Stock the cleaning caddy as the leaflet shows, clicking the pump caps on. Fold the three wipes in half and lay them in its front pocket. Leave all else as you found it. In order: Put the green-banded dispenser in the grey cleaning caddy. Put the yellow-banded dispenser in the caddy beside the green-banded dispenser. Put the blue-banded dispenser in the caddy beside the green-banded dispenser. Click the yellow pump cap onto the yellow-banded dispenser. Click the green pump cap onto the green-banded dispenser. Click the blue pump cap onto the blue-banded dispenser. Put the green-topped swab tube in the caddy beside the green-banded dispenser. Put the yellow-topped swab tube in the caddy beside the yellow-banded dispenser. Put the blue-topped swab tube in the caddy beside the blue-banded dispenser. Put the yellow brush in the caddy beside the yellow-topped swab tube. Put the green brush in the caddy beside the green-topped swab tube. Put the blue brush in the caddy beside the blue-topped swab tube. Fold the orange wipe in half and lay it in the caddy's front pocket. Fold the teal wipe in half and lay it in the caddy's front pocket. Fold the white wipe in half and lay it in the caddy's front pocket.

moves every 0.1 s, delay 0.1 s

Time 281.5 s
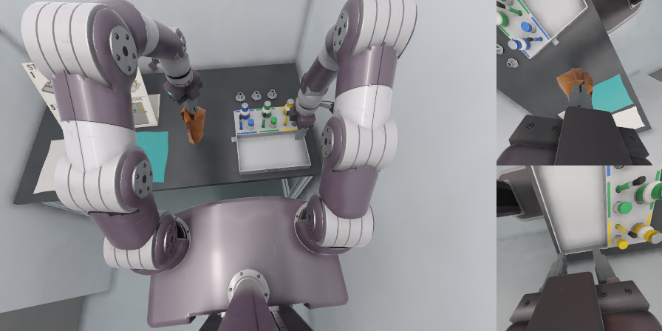C566 R545672360500600500490500600050e544554326 L453645363500600500436499423002e451546307 E494566

hold
hold
hold
hold
hold
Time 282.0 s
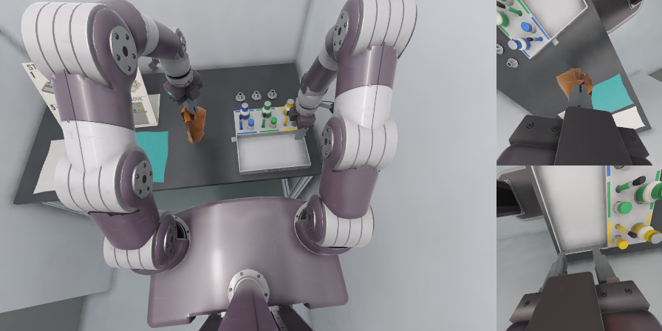C566 R545672360500600500490500600050e544554326 L453645363500600500436499423002e451546307 E494566

hold
hold
hold
hold
hold
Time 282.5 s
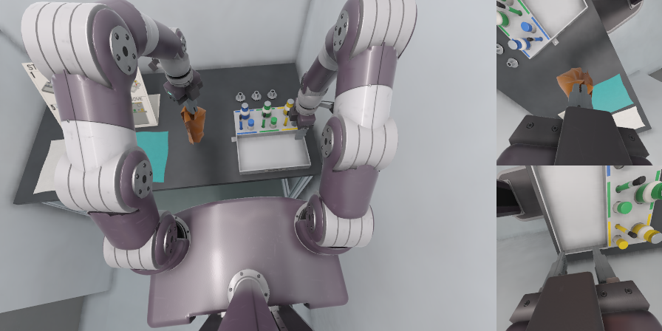C566 R545672360500600500490500600050e544554326 L453645363500600500436499423002e451546307 E494566

hold
hold
hold
hold
hold
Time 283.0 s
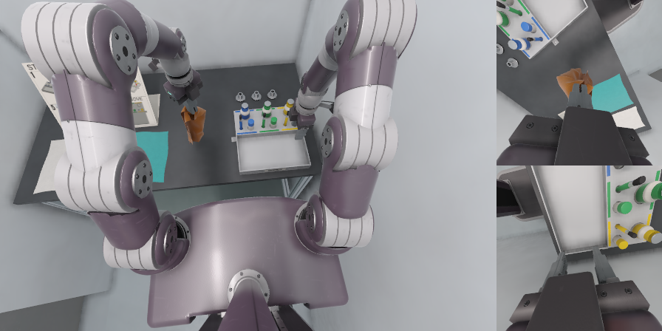C566 R545672360500600500490500600050e544554326 L453645363500600500436499423002e451546307 E494566

hold
hold
hold
hold
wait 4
L498500497501498500500
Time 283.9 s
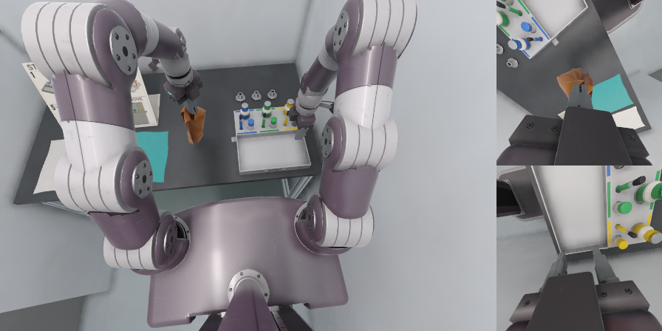C566 R545672360500600500490500600050e544554326 L453645363500600500436499423002e451546307 E494566

L496501496501495500500
L494501494500492500500
L492502493499490500500
L490502492500488500500
L489503491500486500500
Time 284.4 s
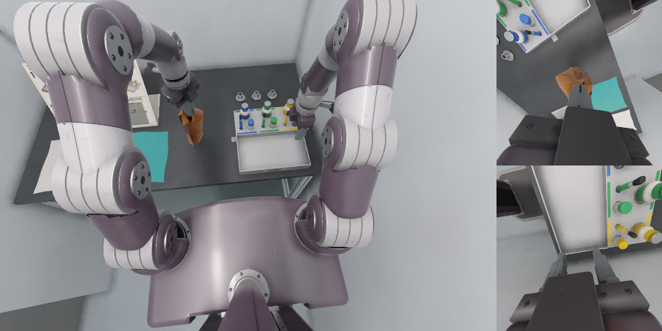C566 R545672360500600500490500600050e544554326 L451646361500600500445500416002e450546306 E494566

L489503489500484500500
L488503489500483500500
L487503489500484500500
L487504489500484501500
L488504490500484501500
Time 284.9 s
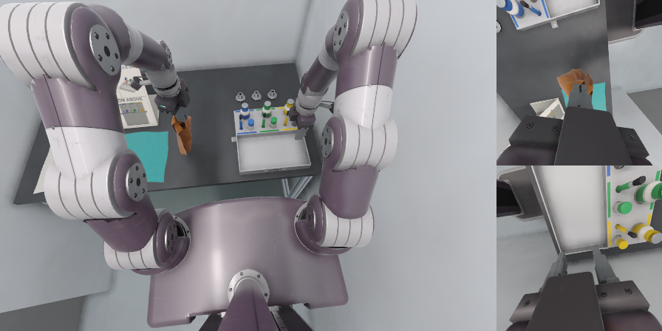C566 R545672360500600500490500600050e544554326 L444648356500600500472500404002e447544304 E494566

L488504489500484500500
L489508489500485500500
L490514489500486500500
L494522491500489500500
L499528492500492500500
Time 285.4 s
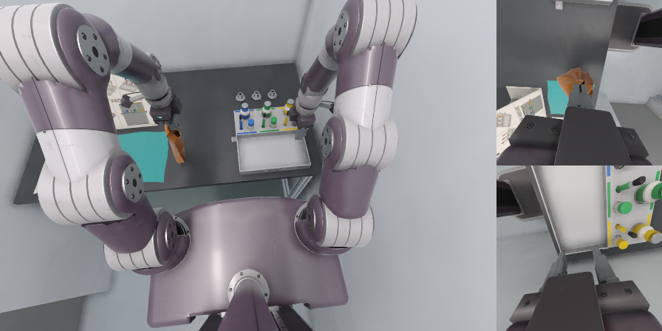C566 R545672360500600500490500600050e544554326 L438653351500600500502500400002e444545303 E494566

L510526495500495501500
L521522498
L528519500
Re500501500 L529519500e515510516
L528520501
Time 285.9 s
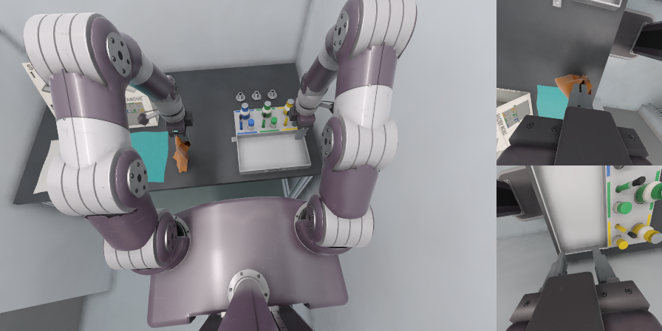C566 R545672360500600500490500600050e544554326 L445667349499600499510499401002e447551310 E494566

L526522501
L525523501
L525524500
L525525501
L524525501
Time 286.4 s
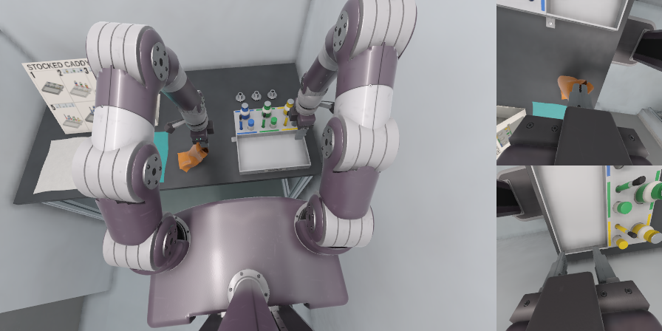C566 R545672360500600500490500600050e544554326 L460679350499600499510499400002e456560318 E494566

L522526500
L520528501
L518529501
L516530500
L515529500
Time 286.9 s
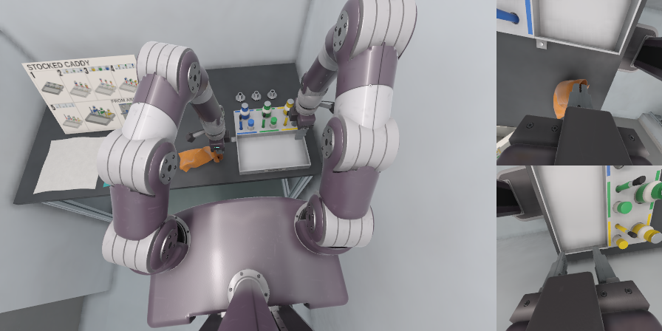C566 R545672360500600500490500600050e544554326 L471695351499600499510499400002e465573325 E494566

L514528501
L511525500
L509521500
L506515500
L504510499
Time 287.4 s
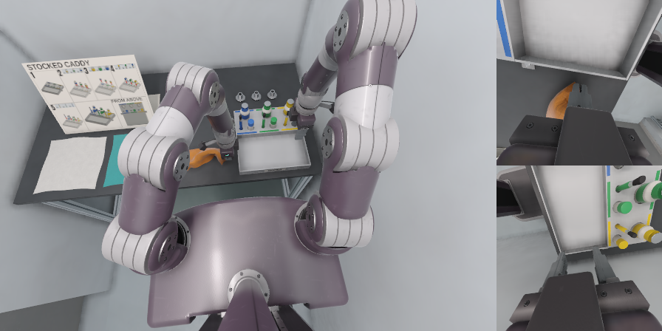C566 R545672360500600500490500600050e543554326 L478710351499600499510499400002e472586329 E494566

L502505499
hold
hold
L499499499
L499499499501500500518
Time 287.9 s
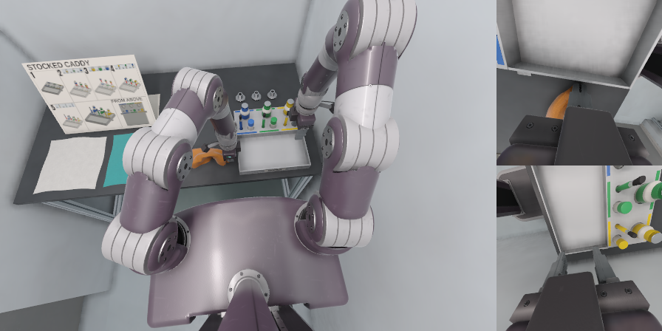C566 R545672360500600500490500600050e544554326 L479713351499600500510500400002e473589330 E494566

hold
hold
hold
L500500499500500500510
hold
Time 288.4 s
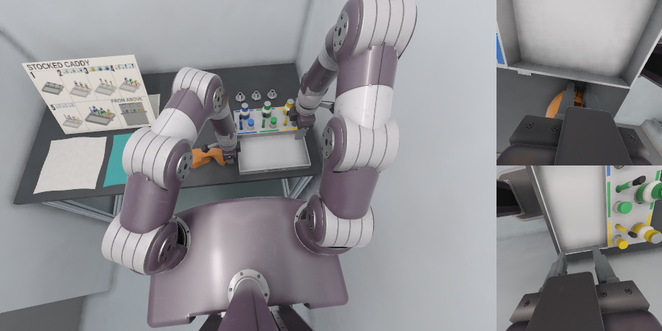C566 R545672360500600500490500600050e544554326 L479713351499600500510500400031e473589329 E494566

hold
hold
L499492500
L498484500500500499508
L497477500
L496472500500500500504
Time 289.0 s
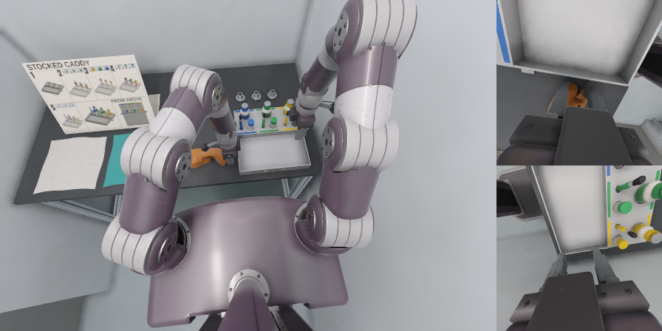C566 R545673360500600500490500600050e543554326 L479710351500600500510500400038e472586329 E494566

L491467500
L486465501500500500504
L482465500
L480466500
L481468500
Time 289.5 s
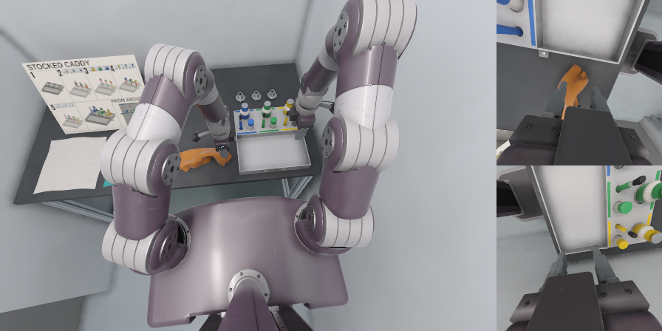C566 R545672360500600500490500600050e543554326 L473692352500600501510501400046e466571324 E494566

L483472501499500501504
L486479501
L490485500
L495491499
hold
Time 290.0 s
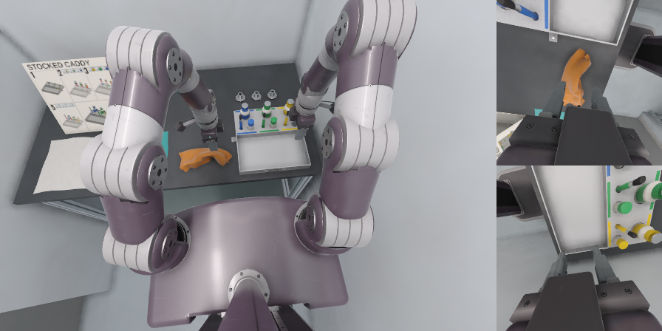C566 R545672360500600500490500600050e544554326 L465679353500600500510500400050e460561319 E494566

hold
hold
L494501499
L488502497
L482503495
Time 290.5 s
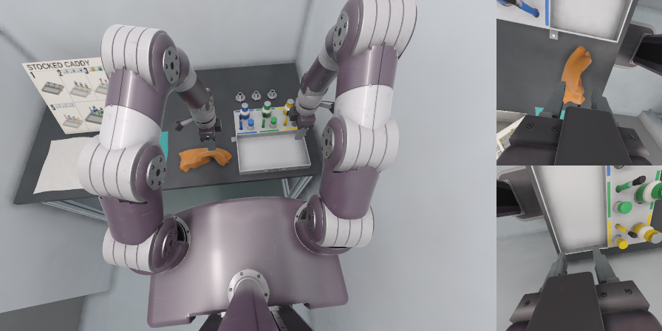C566 R545672360500600500490500600050e543554326 L463679353499600500509500400050e459560319 E494566

L476504494
L471506493
L467507493
L465508492
L466510491
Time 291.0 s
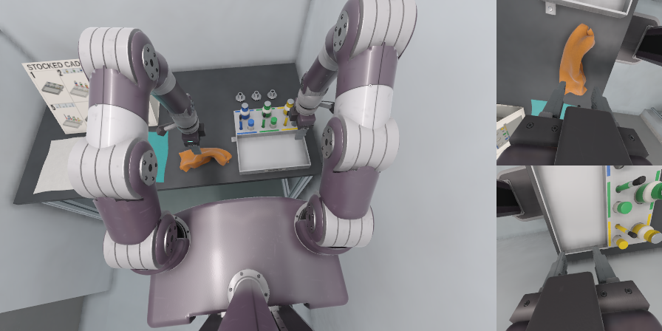C566 R545672360500600500490500600050e544554326 L449682350500600500509500400050e450561320 E494566

L468514491
L470517492
L474517492
L479515493
L484511494
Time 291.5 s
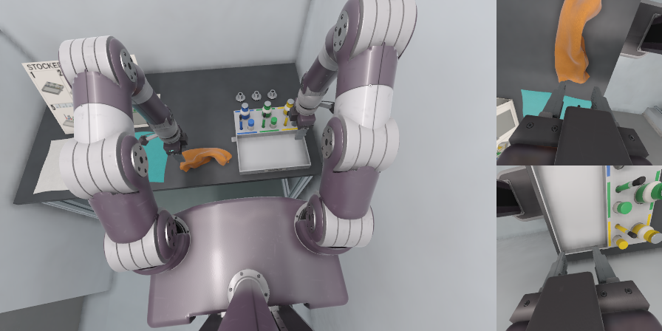C566 R545672360500600500490500600050e544554326 L433691345500600500509500400050e438567322 E494566

L489507496
L494503498
hold
hold
hold
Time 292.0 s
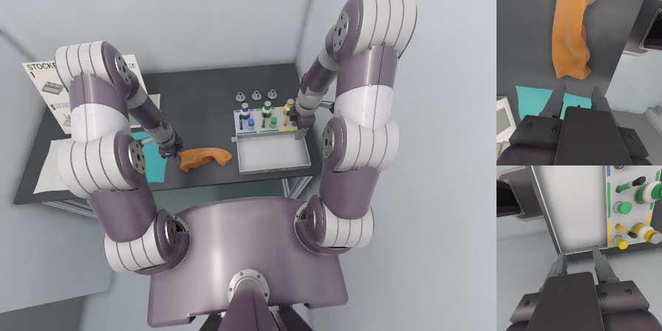C566 R545672360500600500490500600050e544554326 L429694344500600500510500400050e434570323 E494566

hold
hold
hold
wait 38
L501503498
L502506497
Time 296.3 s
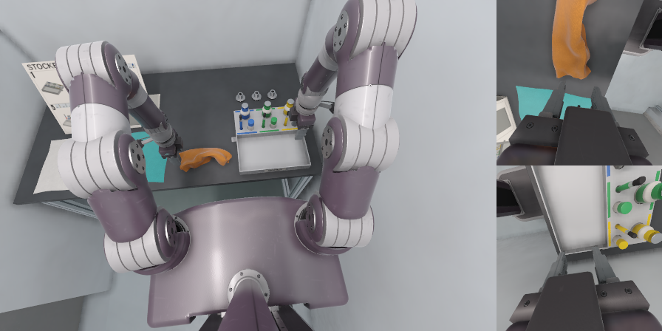C566 R545672360500600500490500600050e544554326 L429694345499600500510500400050e434570323 E494566

L503509497
L504513497500500500497
L505517496
L506519495
L505521496
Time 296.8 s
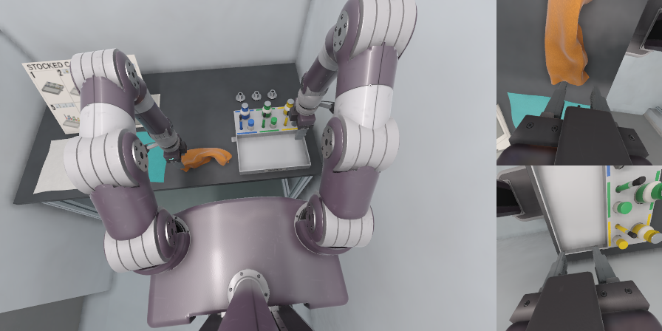C566 R545672360500600500490500600050e544554326 L431702343499600500510500400047e435575326 E494566

L503521497
L502518498
L501515498
L500511499
L500507499
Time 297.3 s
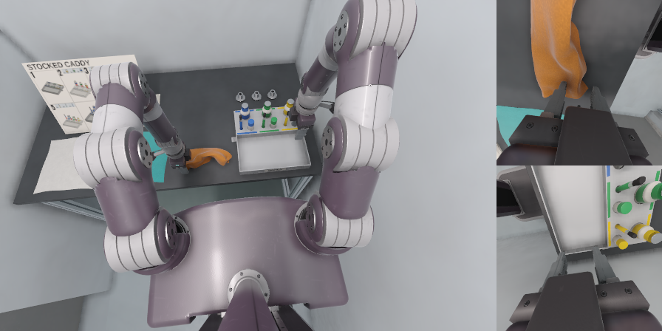C566 R545672360500600500490500600050e544554326 L432712342500600500509500400047e435585329 E494566

L500503499
hold
hold
R493500498 L500494499
R484501498 L499489498
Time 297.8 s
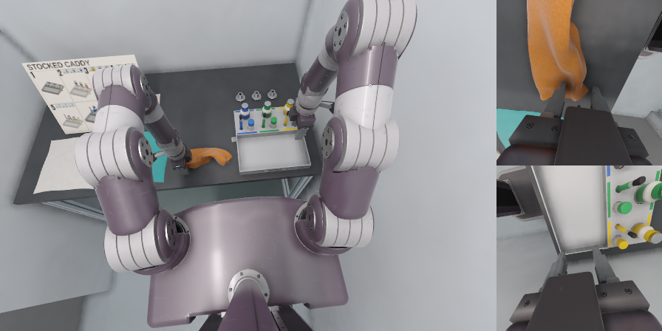C566 R545672360500600500490500600050e544554326 L432713342500600500509500400047e435587330 E494566

R475501498 L497484497
R468502498500500500503 L496479497500500500503
R460503498 L496477496500499500500
R454504497 L495478495500497500500
R452504497 L494483495500494499500
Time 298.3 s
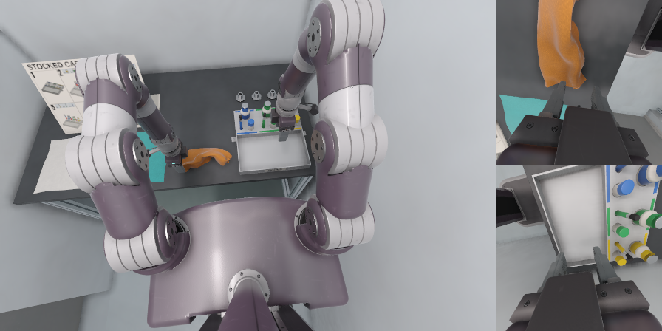C566 R527674360501600500490500600053e534555326 L430703341499600500511500401050e434578327 E494566

R453505497 L494488496500491499500
R454510497 L494490496500489500500
R456516497 L494491496500489500500
R458520497 L494492496499490500500
R459523497 L493491496500489500500
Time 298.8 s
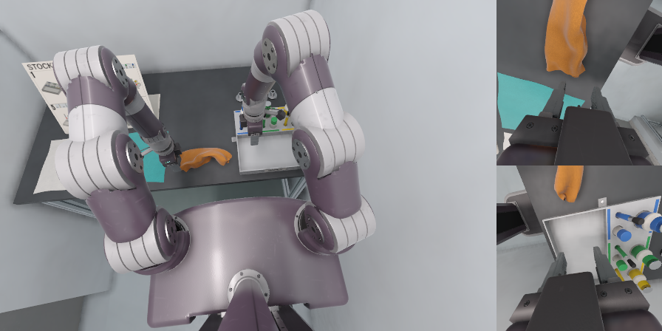C566 R505679359501600500490500600053e518561327 L427698339500600501527501404050e432572323 E494566

R459524497 L493491496500489500500
R459524497 L494491496500490500500
R460525497 L494491496500490500500
R463525498 L494492496500489500500
R472526498 L495493496500490500500
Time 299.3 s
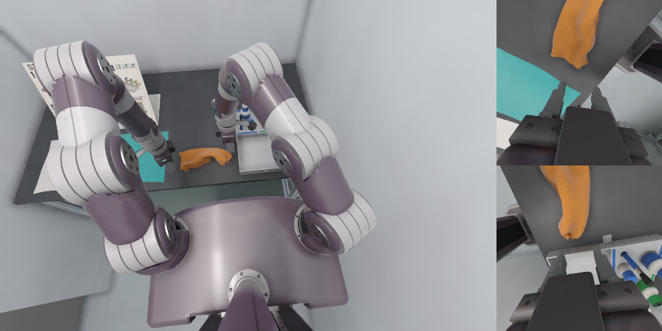C566 R480694358501600499490501600053e502576328 L423693337500600501547500412050e429568320 E494566

R483527498 L496493497500492500500
R491524499 L498494497500494500500
R496518499 L499496498500496500500
R500509499
R501502500 L500498499
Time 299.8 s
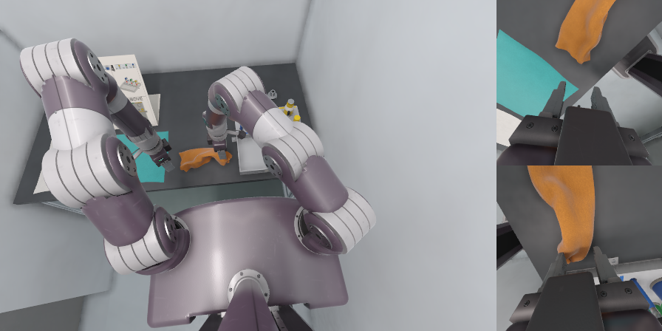C566 R472707358500600499490501600053e495589329 L421690336501600501558500418050e428565318 E494566

hold
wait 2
R501499499
R502499499 L502499500
L503499500
hold
